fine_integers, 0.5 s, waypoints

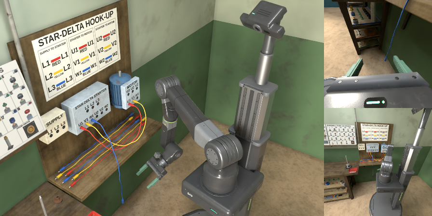R 142 -398 621, 83 -23 -51, -18 -97 15, 90. Base. Camera 939 465 1903, -60 -56 -57, -68 73 0
14183,-39849,62096,25547,-1219,14165,9029,0,0,0

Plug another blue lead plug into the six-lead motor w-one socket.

19862,-46071,47166,24612,-4537,15695,9029,-1,-13,-1
